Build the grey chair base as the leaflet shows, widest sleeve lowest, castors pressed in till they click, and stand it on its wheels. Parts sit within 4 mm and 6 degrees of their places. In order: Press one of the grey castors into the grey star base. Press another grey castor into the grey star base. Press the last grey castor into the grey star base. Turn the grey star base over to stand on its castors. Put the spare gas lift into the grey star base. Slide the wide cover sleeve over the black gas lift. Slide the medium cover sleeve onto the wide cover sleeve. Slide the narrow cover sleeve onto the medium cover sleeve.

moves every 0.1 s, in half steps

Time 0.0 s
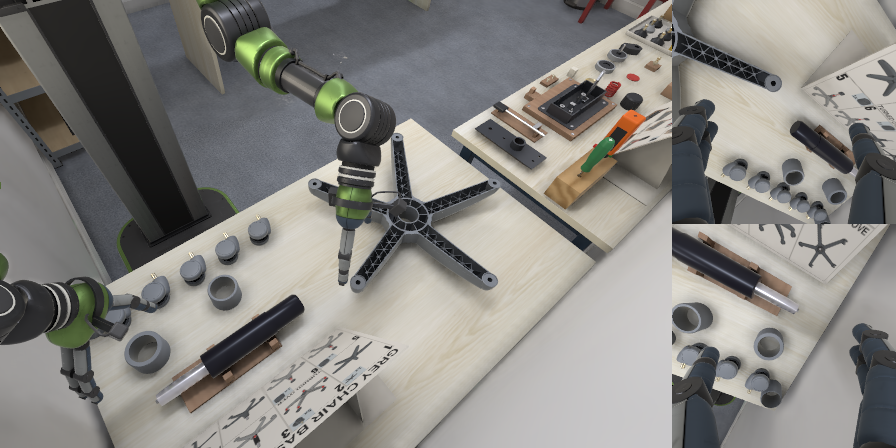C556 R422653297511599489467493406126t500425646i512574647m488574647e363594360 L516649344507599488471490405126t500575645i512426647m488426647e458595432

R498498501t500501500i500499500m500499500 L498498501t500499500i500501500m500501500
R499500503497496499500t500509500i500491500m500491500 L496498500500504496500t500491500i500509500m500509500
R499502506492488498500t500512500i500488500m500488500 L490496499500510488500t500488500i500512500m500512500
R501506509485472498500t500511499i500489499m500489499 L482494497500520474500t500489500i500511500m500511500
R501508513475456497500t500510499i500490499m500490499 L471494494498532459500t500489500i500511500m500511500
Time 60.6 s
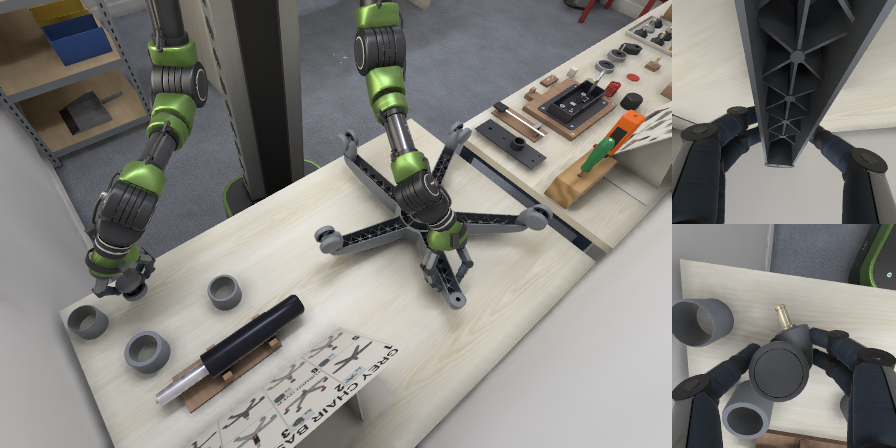C556 R397690344486599507563504578043t500470645i512530647m488530647e420634440 L574696348510579440599500516029t500523645i512477646m488477646e533620456

R624432515465502475500 L403498482497556500500
R632436516466502474500 L401498492499556501500
R634440517466500471500 L402498505500556500500
R635444516468500470500 L403498517500556500500
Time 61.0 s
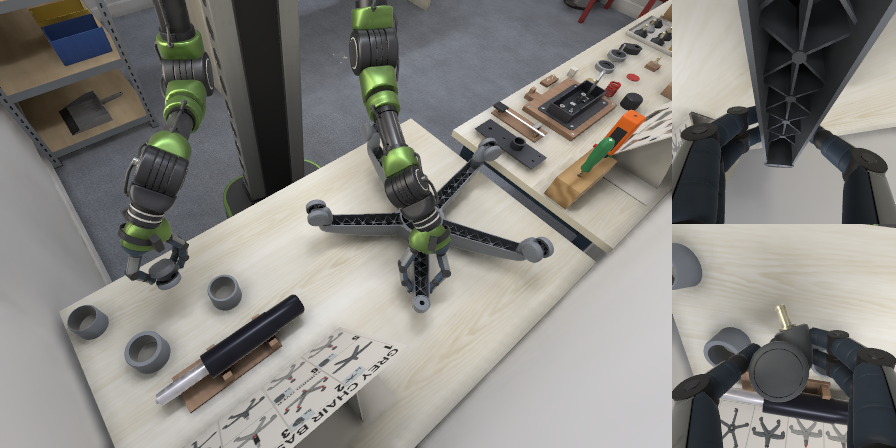C556 R421678346501599485565511576043t500470645i512530647m488530647e421636451 L556696346488579440598500481029t500524645i512477646m488477646e530624462

R636450517468500467500 L405498529499556499500
R638454516469500466500 L410498540497556500500
R641460516471498462500 L416498551499554501500
R641464516472496460500 L423498561499554501500
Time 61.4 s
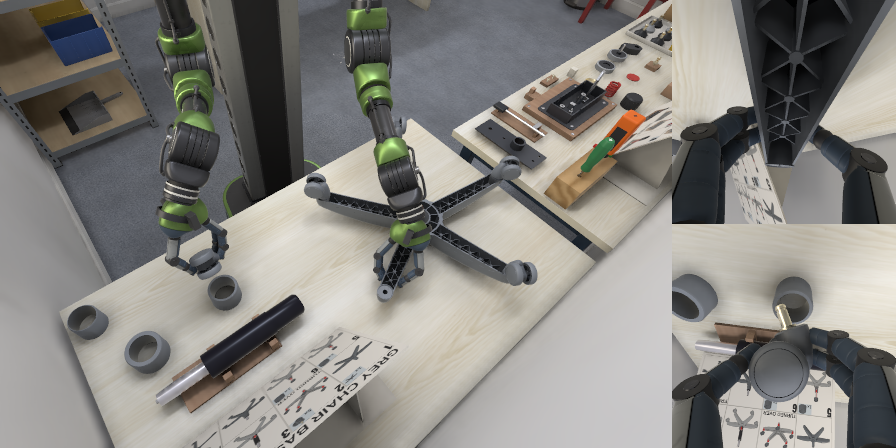C556 R444671347520593468567511574043t500470645i512530647m488530647e421636459 L541696351470579446588500452029t500523645i512477646m488477646e527628471

R644472516474496459500 L433500569500554500500
R644480516477496456500 L442500573499552499500
R644488516478494455500 L458500564500542500500
R644496516481494452500 L472502552500532500500
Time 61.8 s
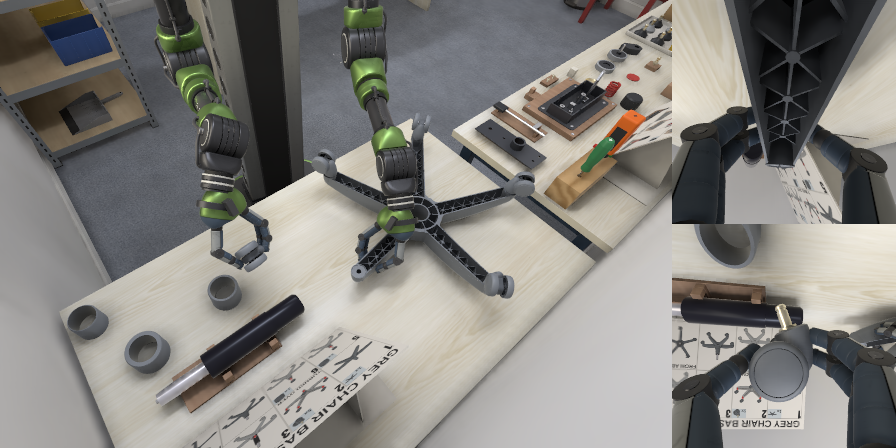C556 R467668349541580457567505574043t500470645i512530647m488530647e419636463 L531696362458579456572500431029t500523645i512477646m488477646e525632481

R645502515483492451500 L486500532
R647508514487492450500
R647514514489490448500
R644518514492490449500 L501500504
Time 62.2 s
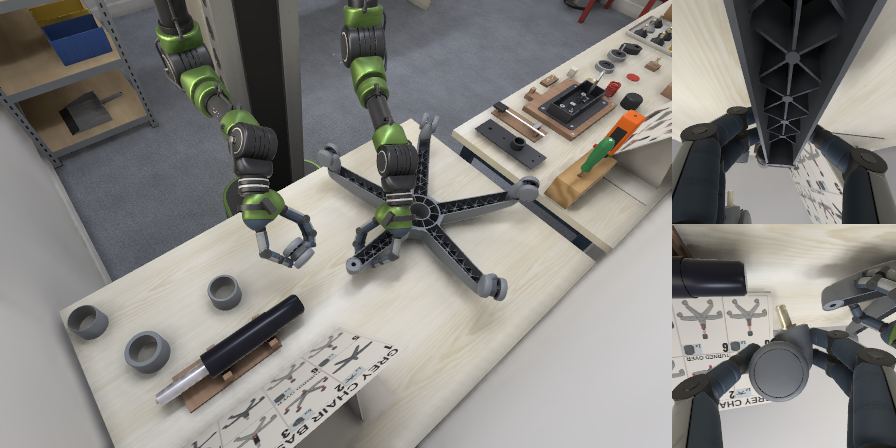C556 R492669351563562454563493577043t500470645i512530647m488530647e419636462 L530696364455579458568500427029t500523645i512477646m488477646e525633483

R638522513494490449500
R630524513497490452500
R607520509499490460500
R579516507499492472500
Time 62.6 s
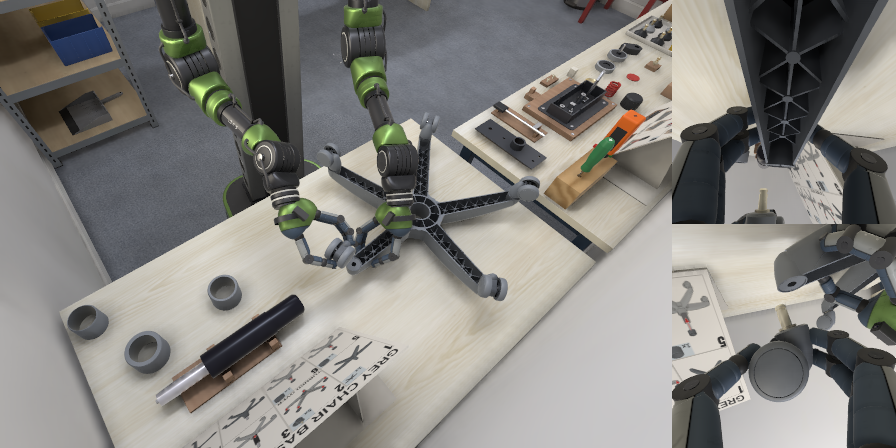C556 R512672353579544456556479580043t500470645i512530647m488530647e422636458 L530696365455579458568500427029t500523645i512477646m488477646e525633483

R547508504
R522504504500498492500
R507500502
hold
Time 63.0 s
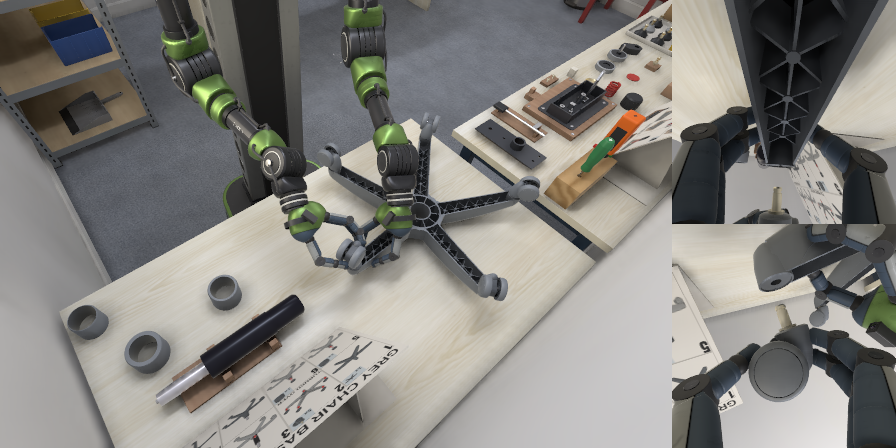C556 R516673353582539458554476581043t500470645i512530647m488530647e424636456 L530696365455579458568500427029t500523645i512477646m488477646e525633483

hold
hold
hold
R497498500
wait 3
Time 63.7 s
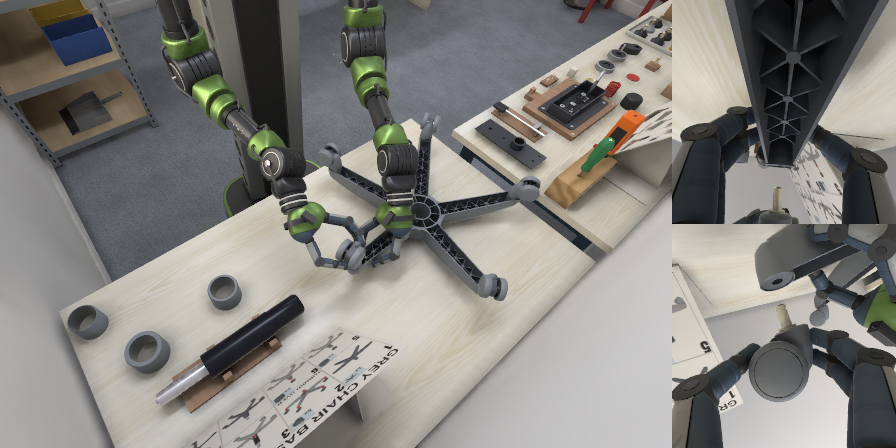C556 R516673353582539458554476581043t500470645i512530647m488530647e424636456 L530697365455579458568500427029t500523645i512477646m488477646e525633483

R500506503
R503514506501500499500
R504522507503500497500t500521494
R504522507503502497500
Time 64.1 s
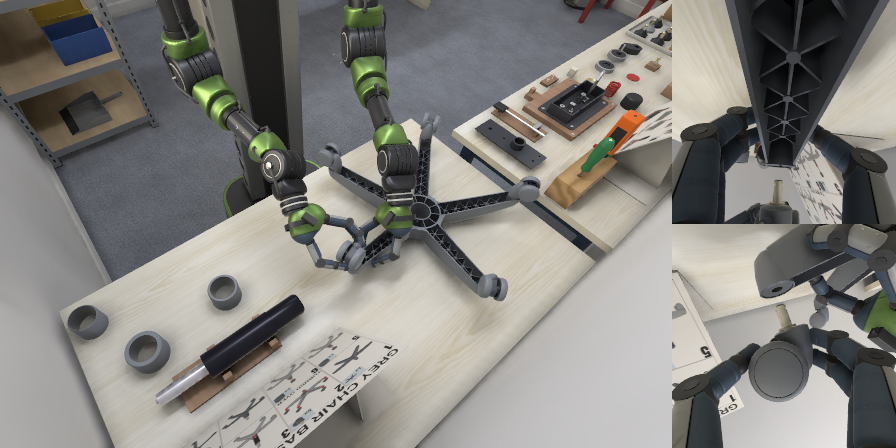C556 R517675353582539458553475581043t500470645i512530647m488530647e424636456 L530697365455579458568500427029t500523645i512477646m488477646e525633483

R501520504
R501518501
R500518503
R500518503
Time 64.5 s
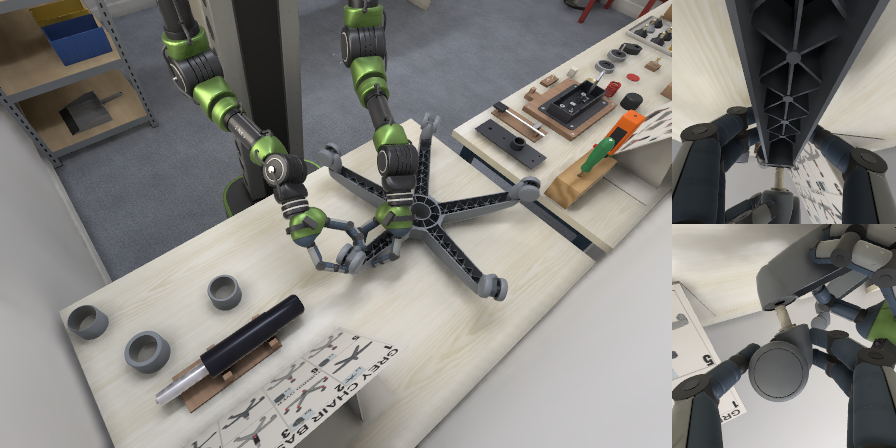C556 R517678353582539458554474580043t500470645i512530647m488530647e425636455 L530697365455579458568500427029t500523645i512477646m488477646e525633483

R500522503
R499528501
R499534501
R499540501
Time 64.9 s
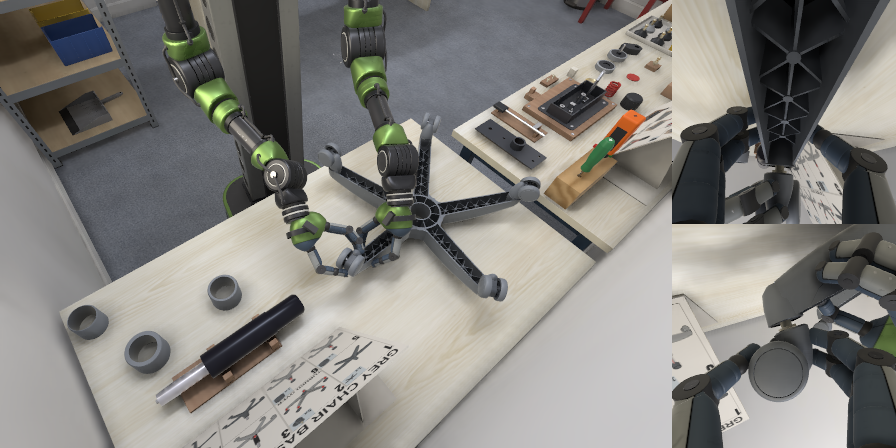C556 R517683354582539458554474580043t500470645i512530647m488530647e425636455 L530696365455579458568500427029t500523645i512477646m488477646e525633483

R499540501
R497538503
R498532504501500501500
hold
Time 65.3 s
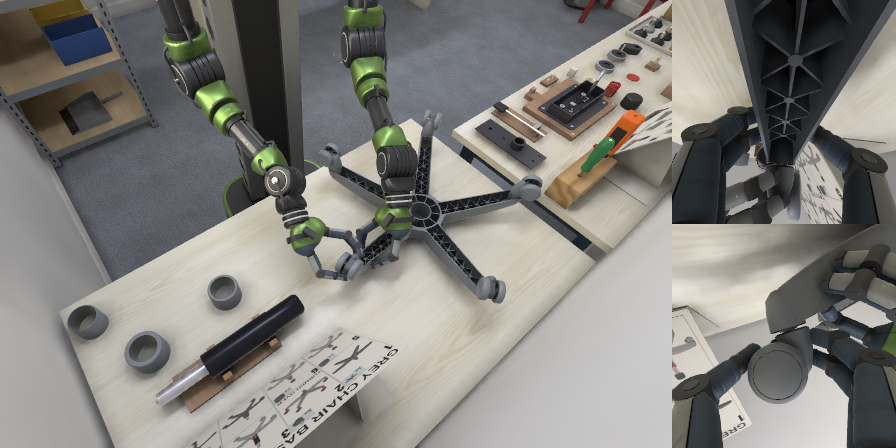C556 R517687353582538458553474580043t500470645i512530646m488529646e426636454 L530698365455580459568501427029t500524645i512477646m488478647e525633483

R498506504
R498494504t500523492i500480495m500481495
R500484503
R499478501
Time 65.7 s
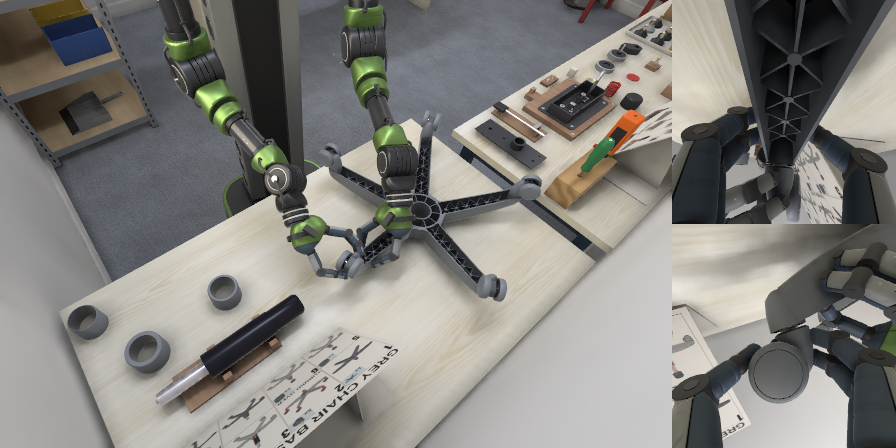C556 R517686354582539458554474580043t500470644i512530646m488530646e426636454 L530697365455579459568500427029t500524645i512477646m488478647e525633483

R499482501
hold
hold
hold
R499496501
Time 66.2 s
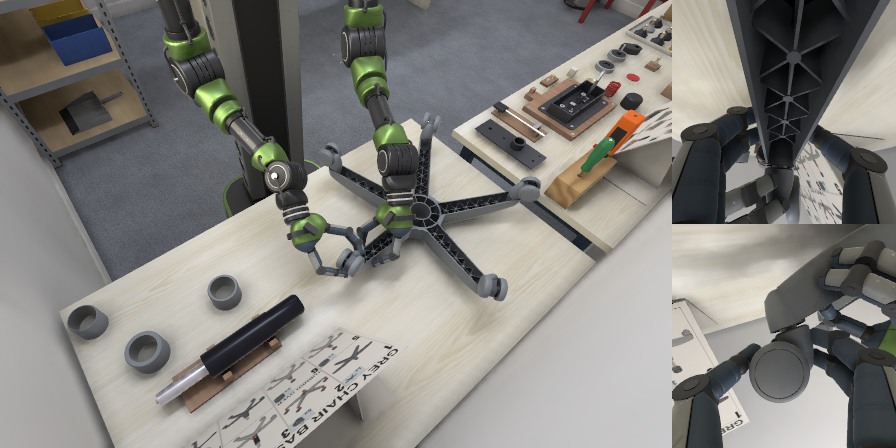C556 R517684354582539458554475580043t500470644i512531646m488530647e426636454 L530696365455579458568500427029t500523645i512477646m488477647e525633483

hold
Rt500511498i500489498m500489498
R497496503t500501500i500500501m500500501 L499496501
R491492505t500499500i500502500m500502500
R484486509t500498500i500503500m500502500
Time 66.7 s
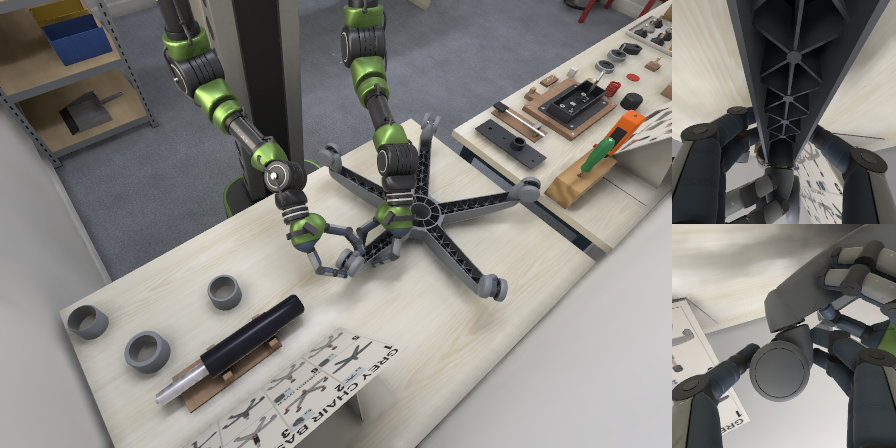C556 R517684354582539458554474580047t500469645i512532647m488532648e425636455 L530696365455579458568500427029t500523645i512477646m488477647e525633483

R468474515t500497499i500503499m500503499
R448462523t500492500i500507500m500508499 Lm500519493
R428448519t500484501i500515500m500515499 L500494503499500501500
R413440508t500485501 L500488503496500504500
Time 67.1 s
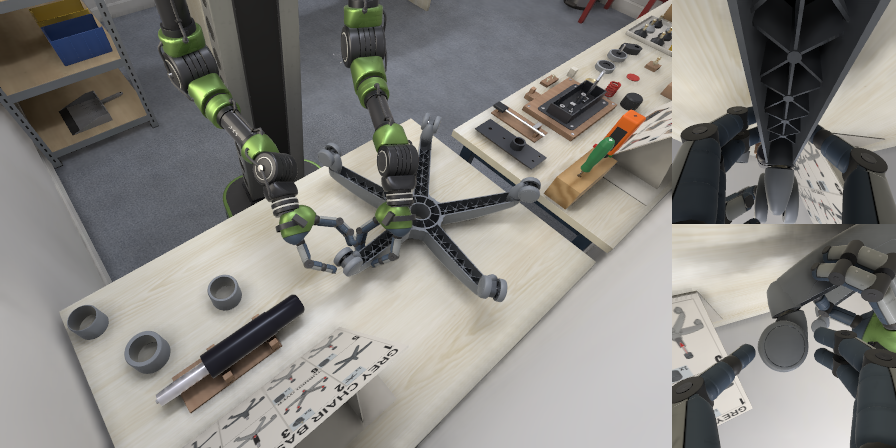C556 R510679356582539458554474580063t500460645i512540647m488540647e420636460 L530696365455579458568500427029t500523645i512477646m488477647e525633483

R406434491 L501476501493500507500
R399432475 L501464501488500511500
R404432465500498500500 L503450500484500515500
R416434466500496500500 L501436501479500522500
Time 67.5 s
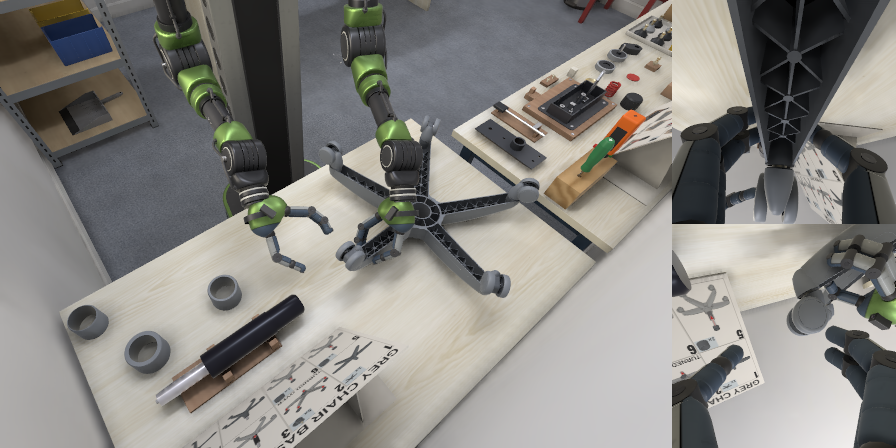C556 R494668353582539458554474580081t500450645i512548647m488548646e417636467 L530692365451574454568500427029t500523645i512477646m488477647e525633486

R446438479503490500500 L504418502476500524500
R485442495507480499500 L507404507474498528500
R523446511510472499500 L511390509472498528500
R553448523511464498500 L515382514471498531500
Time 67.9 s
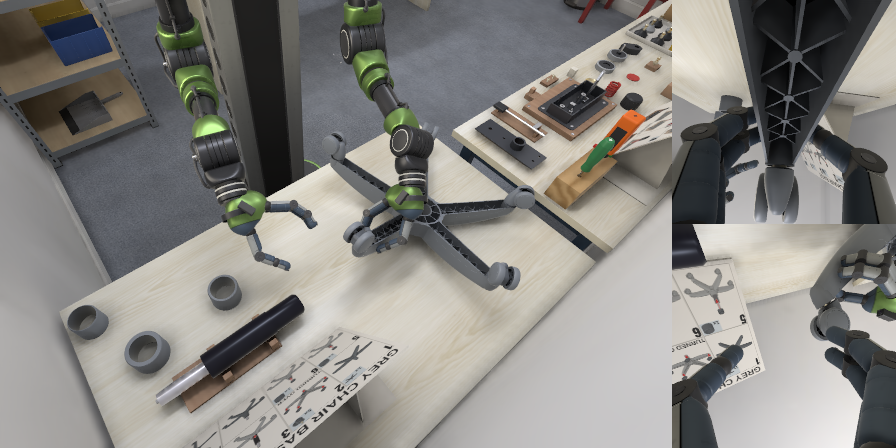C556 R489659351585540467547471584081t500450645i512548647m488548646e419636465 L531678366442560445569500427029t500523645i512477646m488477647e525635491

R569452529513458496500 L516378515470500532500
R576452531512454495500 L520376517469500531500
R579454534509452492500 L522376521470500530500
R579454534506452492500 L524372521469500531500
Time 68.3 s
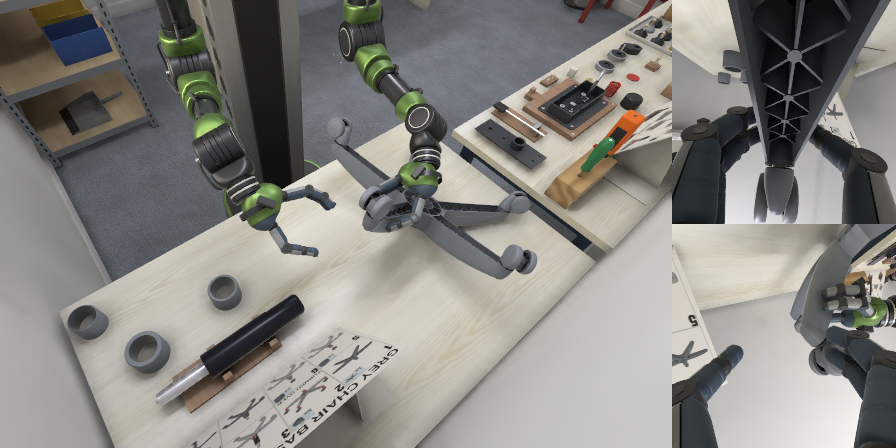C556 R501651356591540490525465590081t500450645i512548647m488548646e422636456 L534659368433539437569500428029t500523645i512477646m488477647e525635496

R577454535503450489500 L524372524470500532500
R576452534501450489500 L527376527470500532500
R576454534498448486500 L528380528469500531500
R578454533497448484500 L532384530470500530500
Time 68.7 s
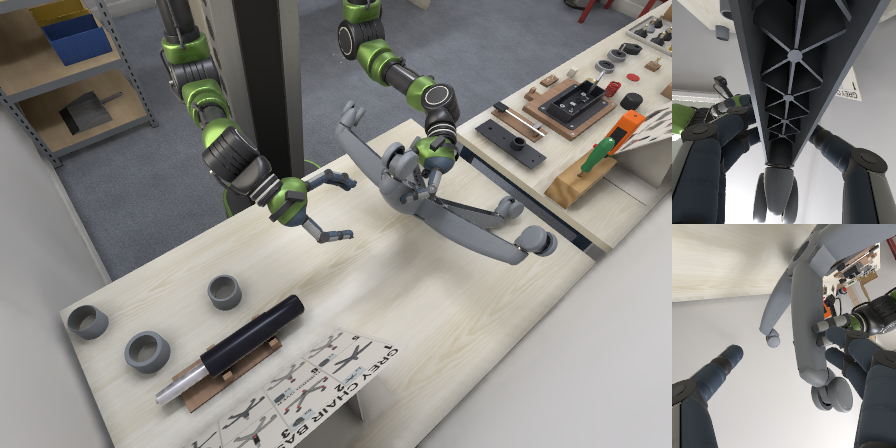C556 R514644362593534517497463593081t500450645i512548647m488548646e427635446 L539640372429517432569500428029t500523645i512477646m488477647e525636498

R578454533494448481500 L535392533470500530500
R579454531493450480500 L536398535470500532500
R578454533490450477500 L536404537470500532500
R578454533489450472500 L539408540470502532500
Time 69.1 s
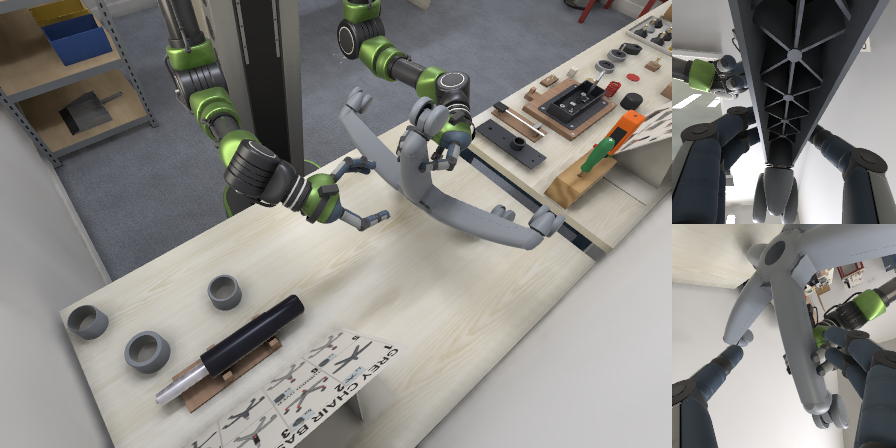C556 R527637367587526542467468589081t500450645i512548647m488548646e433632435 L545623377428493431569500428029t500523645i512477646m488477647e525636500

R576456534487452471500 L543410542470502530500
R575456532486454469500 L550408547472502528500
R565462528486462472500 L554410551473500527500
R550470523487470477500 L559414557478500523500
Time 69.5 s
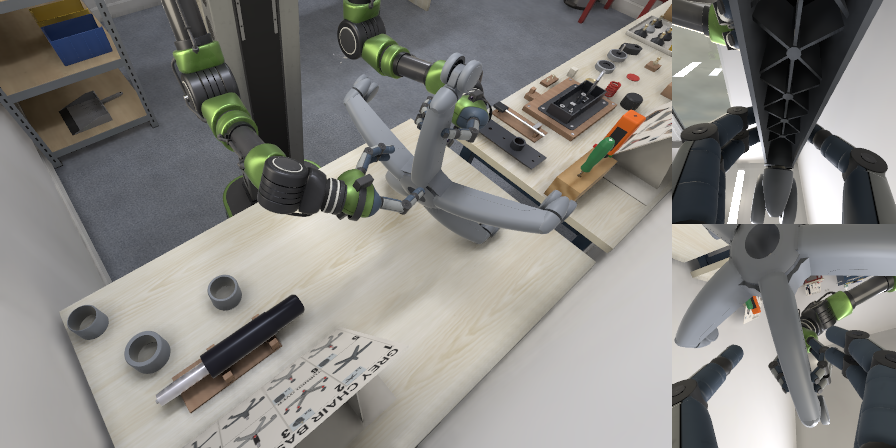C556 R538631372578517560443480580081t500450645i512548647m488548646e441627426 L551611383430474434569500428029t500523645i512477646m488477647e526636501

R533478516491482484500 L554428554482500519500t500479492m500520492
R516488509495490491500 L543444545488500514500
L527462530492502509500
hold
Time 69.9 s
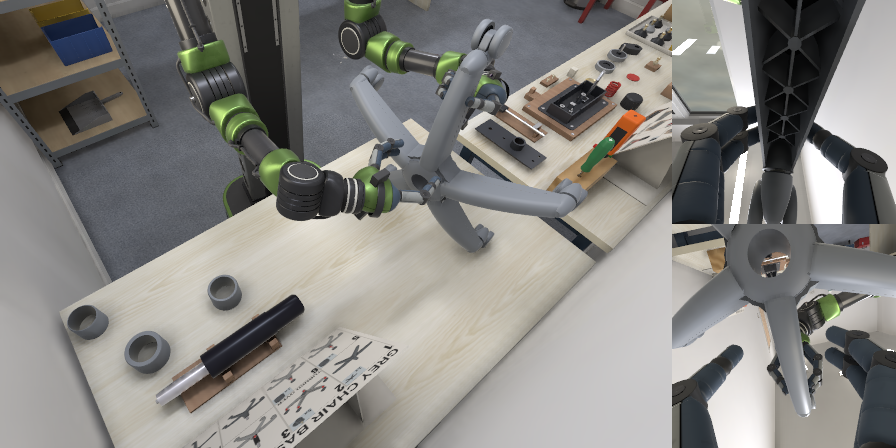C556 R544628375572514568433489573081t500450645i512548647m488548646e445625422 L561600391434460436569500428029t500523644i512476647m488477646e526636501

L503486506
hold
hold
hold
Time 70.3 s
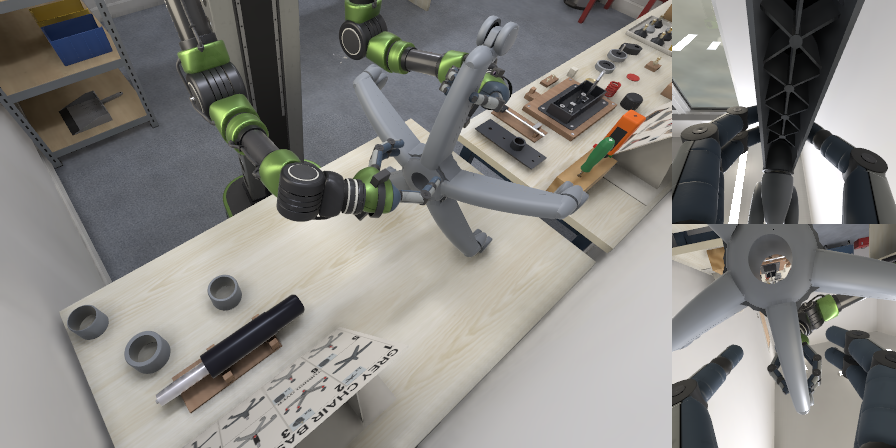C556 R544628374572513568433489573081t500450645i512548647m488548646e445625422 L562599392434459437569500427029t500523644i512476647m488477645e527636501

hold
hold
R494496505
hold
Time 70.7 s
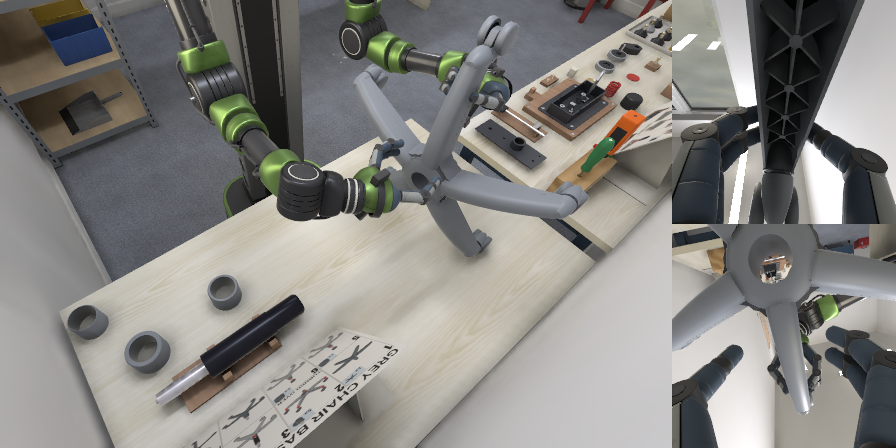C556 R544628375572513568433489573081t500450645i512548647m488548646e445625423 L562599392434459437569500427029t500523644i512476647m488477645e527636501

hold
hold
hold
hold
R504496507497500500500t500506500i500495500m500494500
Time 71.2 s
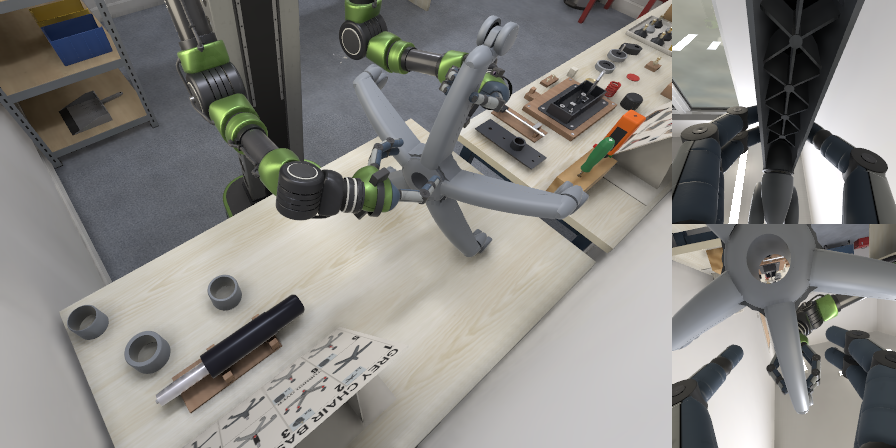C556 R544627375572514568433489573081t500450645i512548647m488548646e444625423 L562599392434459437569500427029t500523644i512476647m488477645e527636501

R511494515494498500500
R525490528489498502500t500506500i500495500m500494500 L496490501
R536486537483498502500t500506500i500495500m500494500 Li500519493m500519494
R544484546480496502500t500505500i500495500m500495500
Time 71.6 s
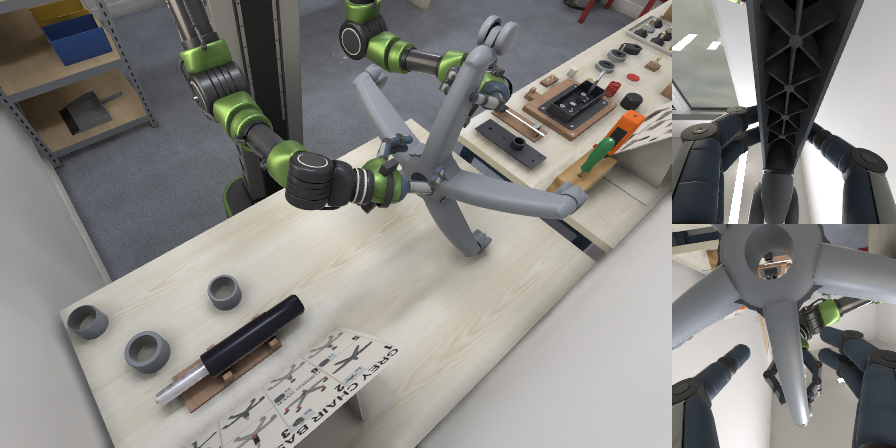C556 R548626379571519568432493573066t500458645i512542647m488541646e446625424 L562599392434459437569500427029t500523644i512476647m488477645e527636501

R548484551480496502500t500505500i500495500m500495500
R546488548483498502500t500505500i500495500m500495500
R540492542487498501500t500505500i500495500m500495500
R529498533t500505500i500495500m500495500
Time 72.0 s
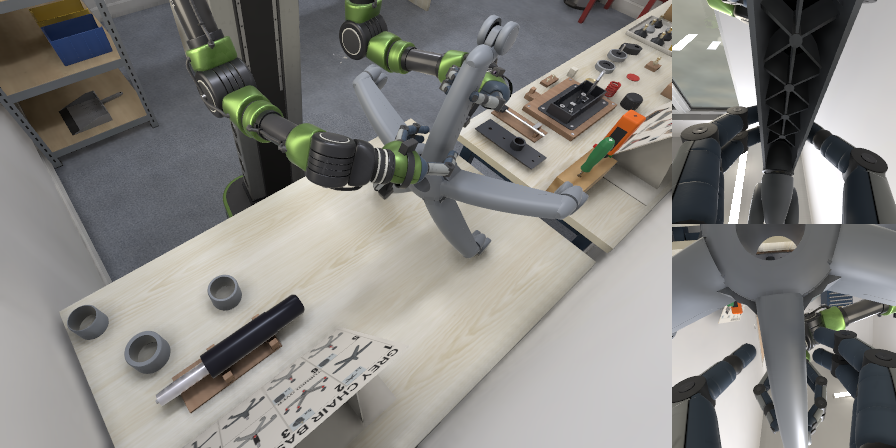C556 R556625386570525567431499572055t500464645i512536647m488535646e449625426 L562599392434459437569500427029t500523644i512476647m488477645e527636501

R520500525t500505500i500495500m500495500
R511500515t500505500i500495500m500495500
Rt500505500i500495500m500495500
Rt500505500i500495500m500495500
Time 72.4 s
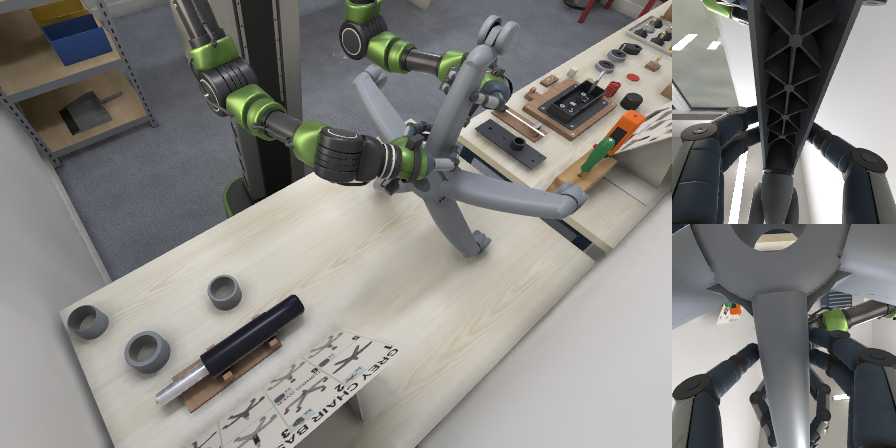C556 R558626388570526567431500572045t500469645i512531647m488530646e450625427 L562599392434459437569500427029t500523644i512476647m488477645e527636501

Rt500505500i500495500m500495500
Rt500505500i500495500m500495500
R497496503t500505500i500499500m500501500 L497492503
R498492504497500503500t500507498i500493498m500494499 L500488506499500501500
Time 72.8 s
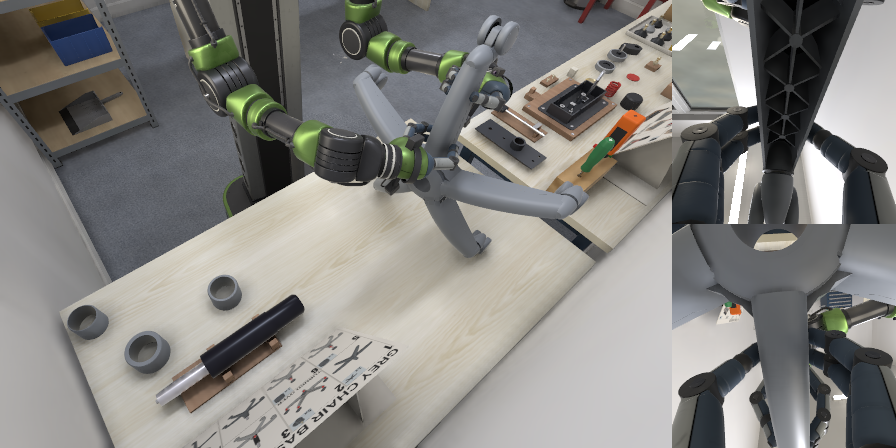C556 R558625388570526567431500572038t500474646i512528647m488528647e450625427 L562599392434459437569500427029t500523644i512476647m488477645e527636501

R501484507494500505500t500516494i500486496m500487496 L505484512
R505474509490500509500t500522491i500480494m500480494 L513478518496500504500
R509466513485500513500 L519474524494500505500
R511462515482500516500t500522492i500480494m500481494 L524472527493500507500
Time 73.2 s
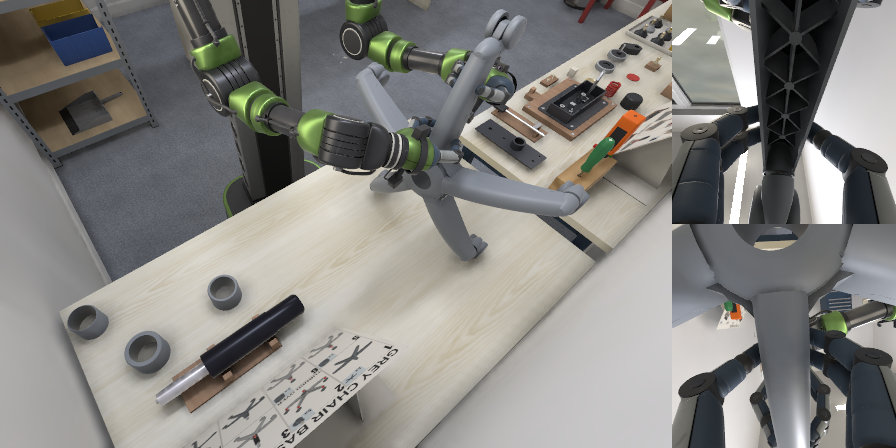C556 R560623389568534565431500572035t500475645i512527646m488527646e451625427 L565596395435455439569500427029t500523644i512476647m488477645e527636501

R512462516482500519500 L527476530491500508500
R513466518482502519500 L528482531491500508500
R513472515482502519500 L529488533492500509500
R513478515481500517500 L529496533492500509500
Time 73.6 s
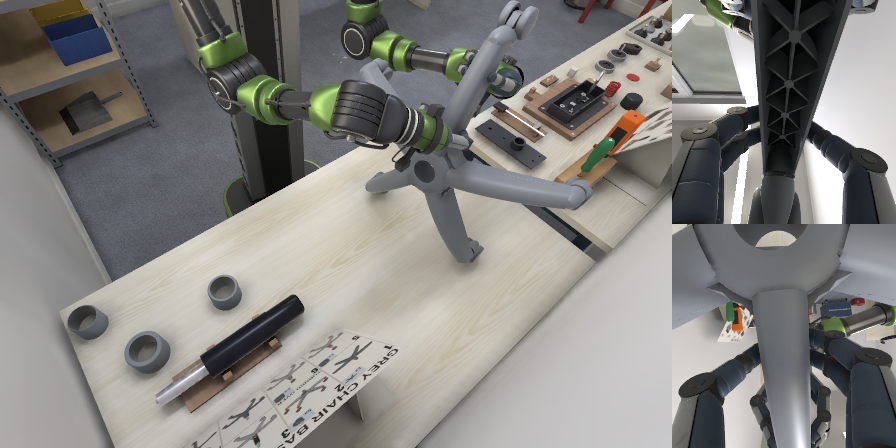C556 R563619392564548561431500572034t500475645i512527647m488527646e455623427 L570594400438448441568500427029t500523644i512476647m488477645e528636501

R513484515481500517500 L531502531492498509500
R512492516480500520500 L528510531491500508500
R512496516480500520500 L528516531493500507500
R512502516482500519500 L528522531493500507500
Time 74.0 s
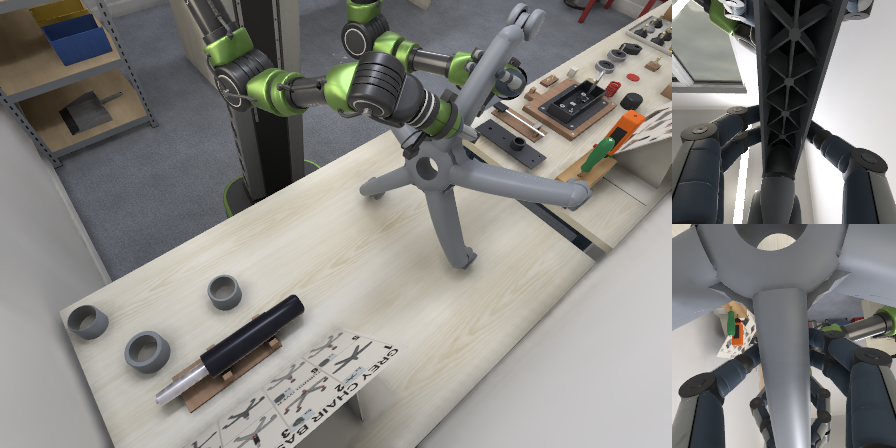C556 R565619395557561555431499572035t500475645i512527647m488527646e460621427 L575596404440442444568500427029t500523644i512476647m488477645e528636502

R511504515482500516500 L527526530493500507500i500520492m500518495
R507504510485500513500 L523524525494498505500
R503502506488500511500 L515520519496500504500
R500498503
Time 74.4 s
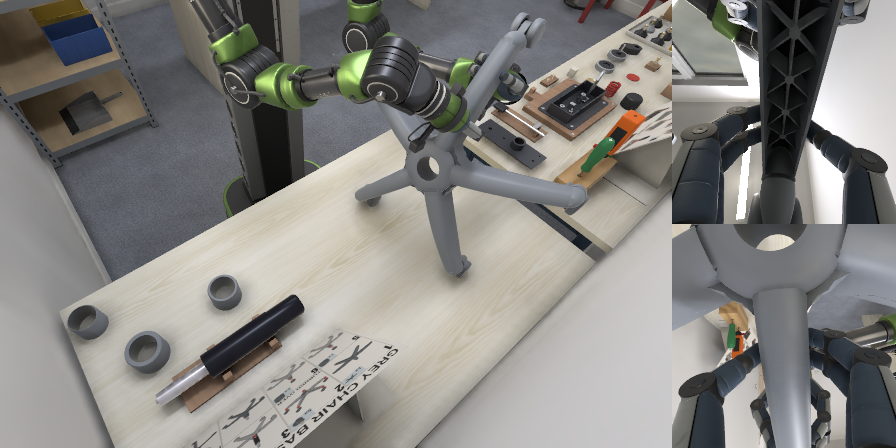C556 R567621396552569550431500572034t500475645i512527647m488526646e463620428 L579599408443438447569500427029t500523645i512476647m488477645e528636502

hold
hold
hold
hold
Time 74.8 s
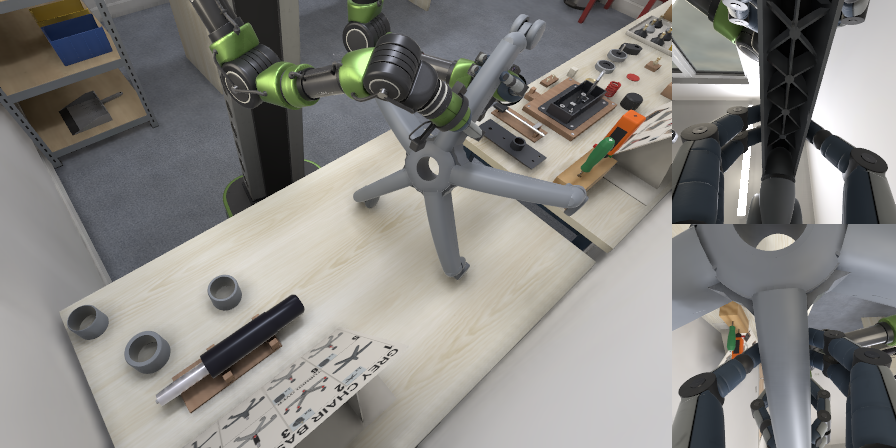C556 R568622396552570550431500572034t500475645i512527647m488526646e463620428 L580600408443437447568499427029t500523645i512476647m488477645e529636501

hold
R494494500 L498508504t500488496i500512496m500510498
L501508504t500499500i500501500m500501500
L503512506503500500500t500501500i500499500m500499500
R496494501 L507516510501502504500t500502500i500497500m500498500
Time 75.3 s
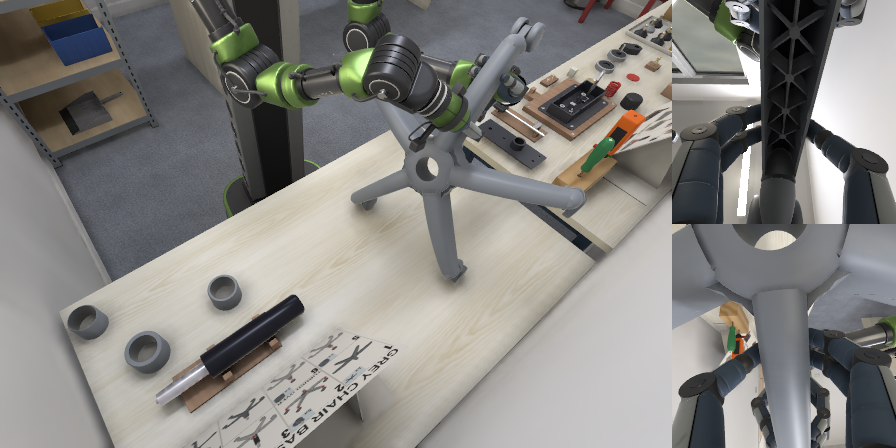C556 R567622396552570550431500572034t500475645i512527647m488526646e463620428 L580601409443438447568500427032t500525645i512475647m488475646e529636501

L515532519501506510500t500503500i500497500m500497500
L522548534501508516500t500507500i500493499m500493500
R496490501 L520556552503508516500t500515500i500486499m500484500
L505552571507508510500t500522501i500479500m500478501
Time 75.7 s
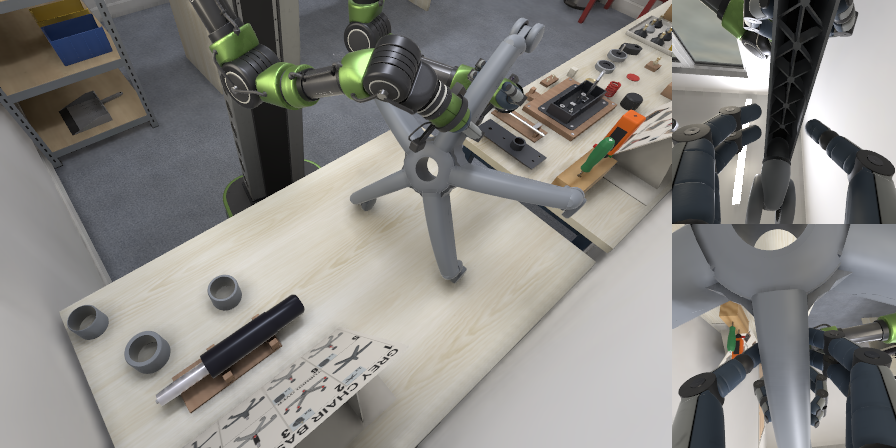C556 R568622396552570550431500572034t500475645i512527647m488526646e463620428 L584607413446434448566505425048t500533645i512467647m488468646e529636502

L472534592513502496500t500524500i500477500m500476500
R496492501497500500500 L442512609519496483500t500517500i500483500m500484500
R500498506496500504500 L418496622524490473500
R508506512491500508500 L410490624527488468500
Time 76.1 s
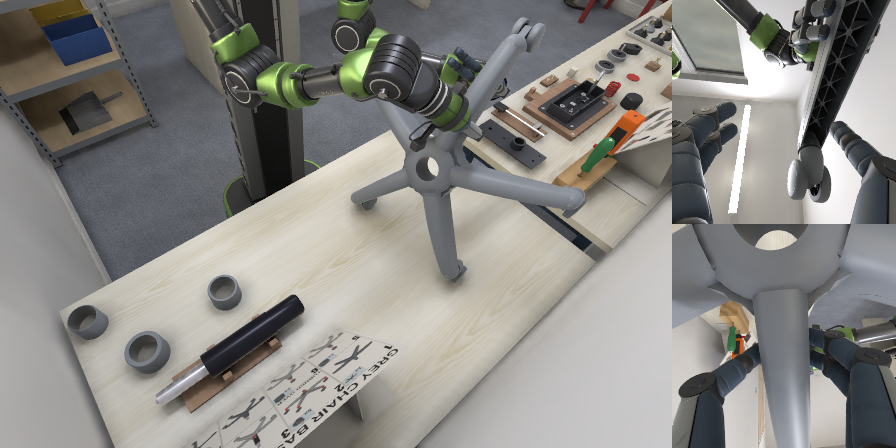C556 R568622397551570549431500572034t500475645i512527647m488526646e464620429 L578612429443442442567509426093t500556646i512445647m488445647e518636509

R516520521486500515500 L422496610532490466500
R523534525482500519500 L444506588536490465500
R527546530480500520500 L478522557542494465500
R530550530479500522500 L505534533546494467500
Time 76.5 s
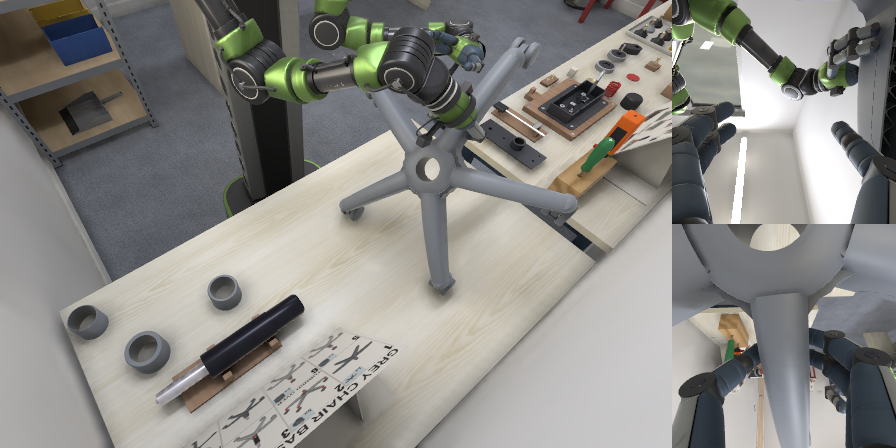C556 R571628400544579543431500572034t500475645i512527646m488527646e467619431 L568613444439466429573509432095t500557646i512444647m488445647e504635510

R530556530479500522500 L526544517550496469500
R527564530478500520500 L535548509550494469500
R524576530478500520500 L538550503550494469500
R523584528478500520500 L537550502550492469500
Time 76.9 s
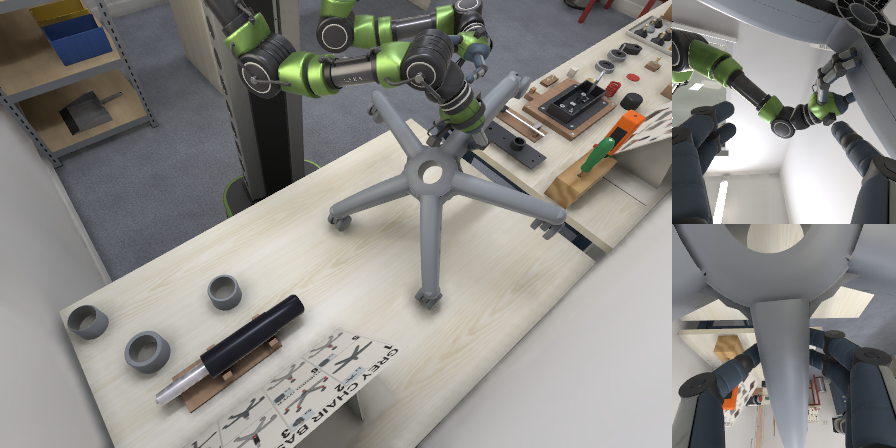C556 R576640404534588533431500572034t500475645i512527646m488526646e471618435 L573622446438498422577514438095t500557646i512444647m488445647e509636509

R521590527479500522500 L538550501551490467500
R521596524479500522500 L538552501551488467500
R520600522479502519500 L538552501550486469500
R517602522479502519500 L535552501550484469500
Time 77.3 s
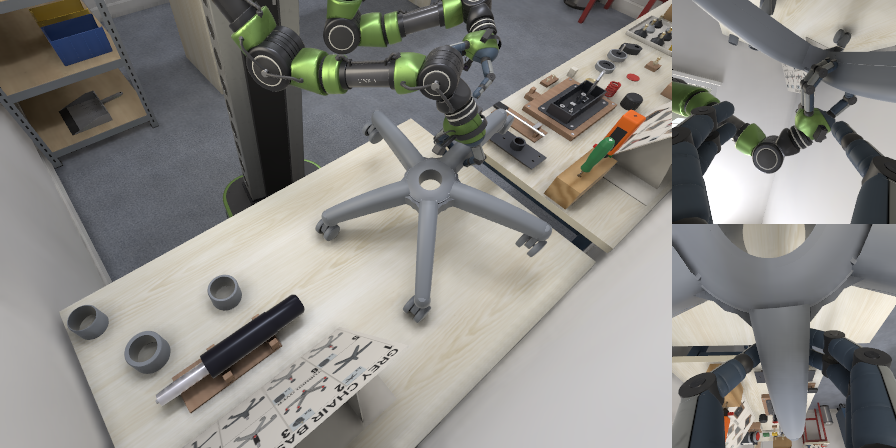C556 R580656408521595522431499572034t500475645i512526646m488526646e476616439 L580632446445530422583517447095t500557646i512444647m488445647e513636509

R513598521481500517500 L534550499548484470500
R512590516482500516500 L533546500544484471500
R508574512487500512500 L527538500535486476500
R507558510488500508500 L518528500527490482500
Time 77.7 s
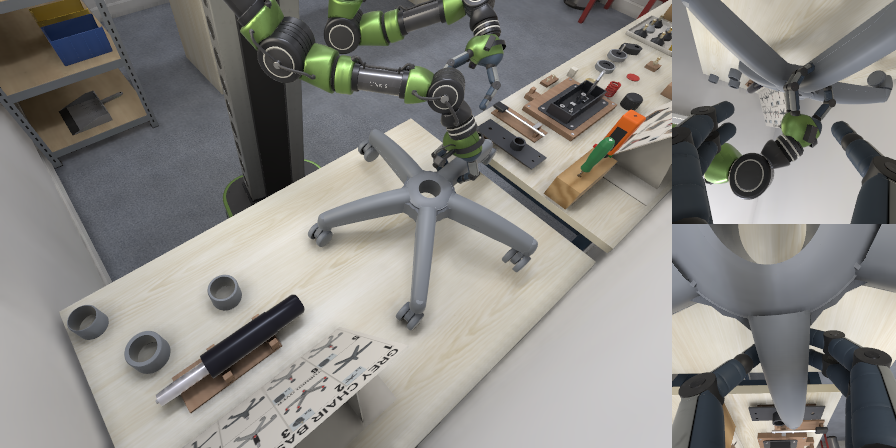C556 R582673411511599512431499572034t500475645i512526646m488526646e481612442 L586640445458557429590515459095t500557646i512444647m488445647e514636509

R504542507491500505500
R501532507493500504500 L501506501509498495500
R500522506494500503500
R498518504494500503500
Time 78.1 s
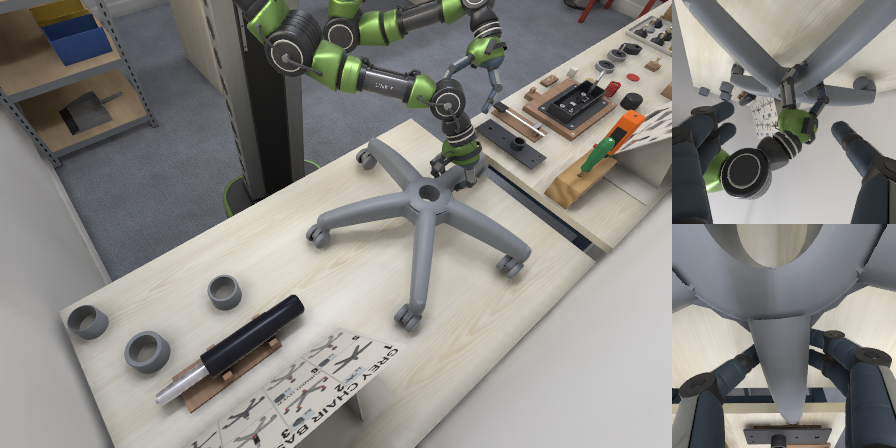C556 R583681412507599507431500572034t500475645i512526646m488526646e484609443 L588643445462564433591514462095t500557646i512444647m488445647e514636509

R500510503
R499506501
hold
R496498501500500500500
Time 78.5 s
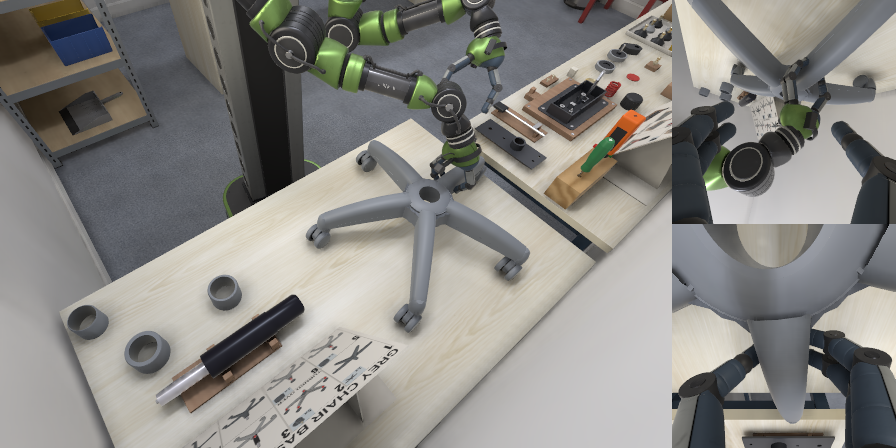C556 R584683412506600506431500572034t500475645i512526646m488526646e486607443 L588643445462564433591514462095t500557646i512444647m488445647e514636509

hold
Rt500523491i500483495
hold
hold
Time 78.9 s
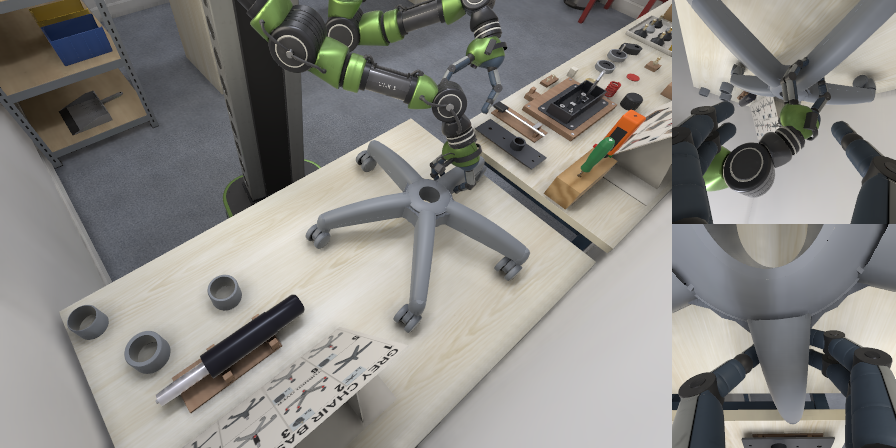C556 R584683412506600506431500572034t500475645i512526646m488526646e486607443 L588643445462564433591514462095t500557646i512444647m488445647e514636509

hold
hold
L494498500
hold
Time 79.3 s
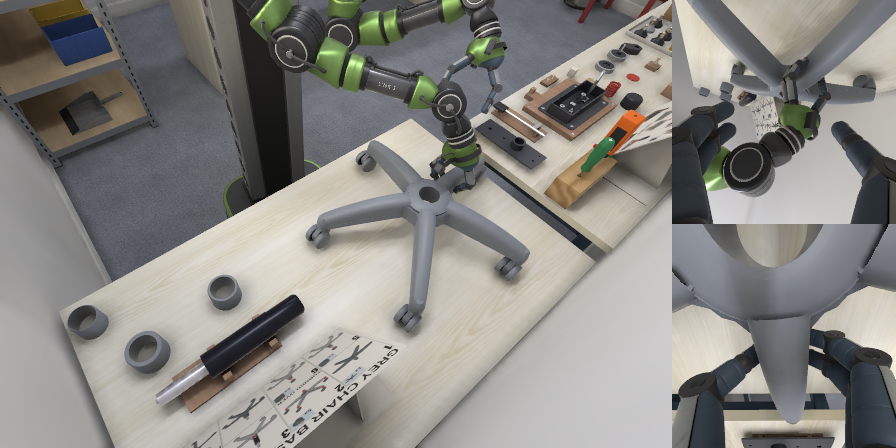C556 R583683412506600506431500572034t500475645i512526646m488526646e486607443 L587643445462564433591514462095t500557646i512444647m488445647e514636509

hold
hold
hold
R499502501t500512496i500491498m500491497
R499500501t500501500i500499500m500499500
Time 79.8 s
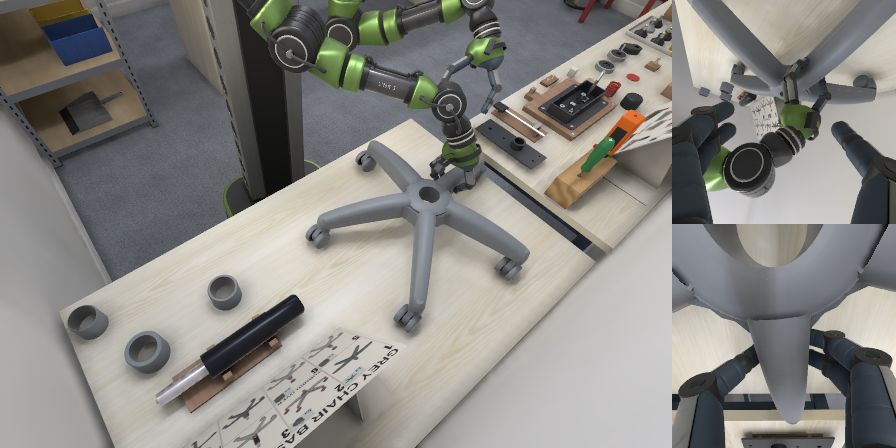C556 R583683412506600506431500572035t500474645i512526646m488526646e486607443 L587643445462564433591514462095t500557646i512444647m488445647e514636509

R499494501t500498500i500501500m500501500
R497484500t500497500i500502500m500502500
R497458500t500497500i500503500m500504500
R496432498t500492500i500508500m500508500
